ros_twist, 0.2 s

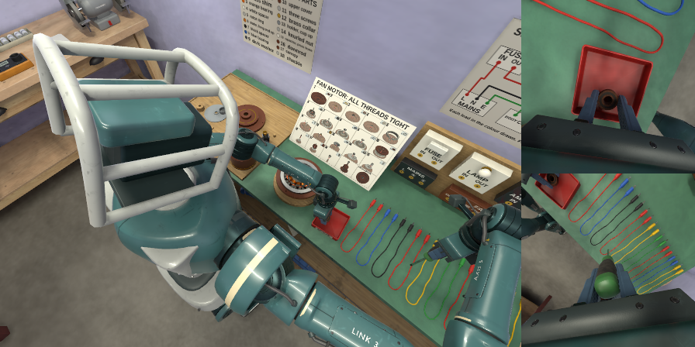R 401 -508 272, 0 0 -100, 89 -46 0, 29. L 398 -219 24, 2 -21 -98, -99 -13 1, 34. Base. Camera -10 -288 928, 36 37 -85, 67 -74 -3

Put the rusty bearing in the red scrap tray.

right_twist: {linear: {x: 0.000, y: 0.000, z: 0.000}, angular: {x: 0.00, y: 0.00, z: 0.00}}
right_gripper: {position: 0.000}
left_twist: {linear: {x: 0.001, y: 0.000, z: -0.020}, angular: {x: 0.00, y: 0.00, z: 0.00}}
left_gripper: {position: 0.026}
cmd_vel: {linear: {x: 0.000, y: 0.000}, angular: {z: 0.00}}
